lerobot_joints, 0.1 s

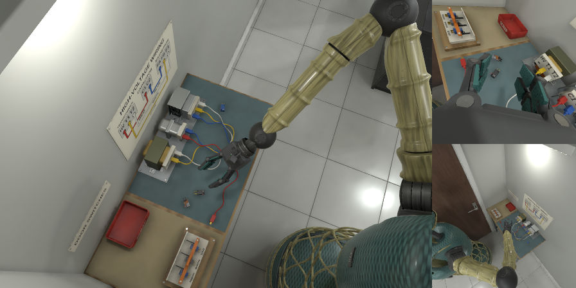R joints 136 43 28 128 2 10 108, 693 -103 110, 52 62 -59, 77 -63 1, 60. Torso joints 583. Camera 594 211 1229, 10 -36 -93, -94 -35 3
{"j1.pos": 136.1, "j2.pos": 43.1, "j3.pos": 27.9, "j4.pos": 128.0, "j5.pos": 1.5, "j6.pos": 9.8, "j7.pos": 108.4, "grip.pos": 54, "t1.pos": 583.0}

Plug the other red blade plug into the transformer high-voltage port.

{"j1.pos": 129.6, "j2.pos": 46.3, "j3.pos": 34.2, "j4.pos": 126.2, "j5.pos": -4.5, "j6.pos": -0.9, "j7.pos": 102.9, "grip.pos": 54, "t1.pos": 583.0}
